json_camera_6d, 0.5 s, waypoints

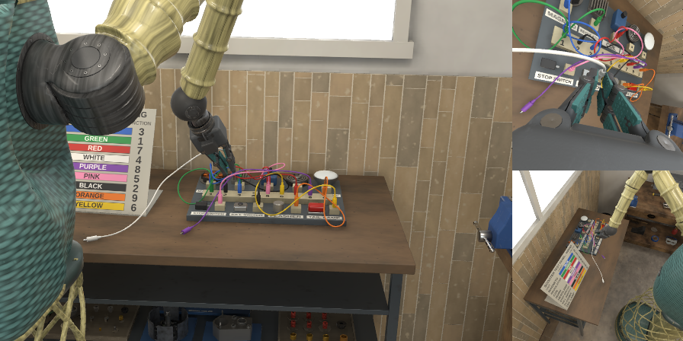R -77 -20 1790, 37 61 70, 93 -30 -22, 11. Base. Camera 775, 2 -94 -35
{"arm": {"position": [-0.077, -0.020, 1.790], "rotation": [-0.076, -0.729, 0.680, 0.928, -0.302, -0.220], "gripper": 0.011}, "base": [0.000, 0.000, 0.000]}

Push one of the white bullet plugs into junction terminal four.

{"arm": {"position": [-0.027, 0.019, 1.829], "rotation": [0.046, -0.748, 0.663, 0.998, 0.014, -0.054], "gripper": 0.000}, "base": [0.000, 0.000, 0.000]}
